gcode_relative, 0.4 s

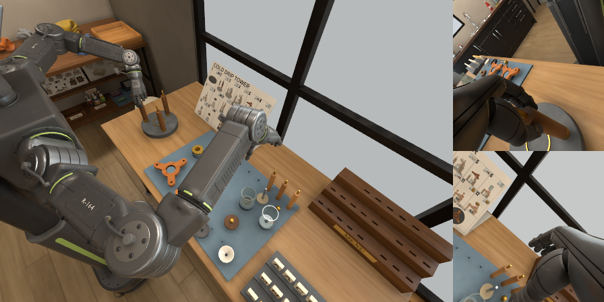R 519 -442 335, 0 0 -100, 100 0 0, 81, tips 13 -10 103, 18 89 104, 3 90 105, -11 90 102, -24 88 86. L 421 216 150, 0 0 -100, 45 89 0, 19, tips 13 -24 104, 21 -55 106, 5 -56 105, -8 -35 48, -18 -35 43. Base. Camera 168 -658 820, 44 44 -78, 74 -67 3

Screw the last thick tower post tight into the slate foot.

T1 G91 G1 X0.1 Y0.9 Z0.3
T2 G91 G1 X0.4 Y-2.1 Z-0.8 A-0.4 B-0.8 C-37.1 S3.6
T2 M100 (thumb) -0.2 1.2 0.4
T2 M100 (index) -0.1 -1.2 -0.1
T2 M100 (ring) -0.9 -1.6 -1.6
T2 M100 (little) -0.4 -1.6 -1.4
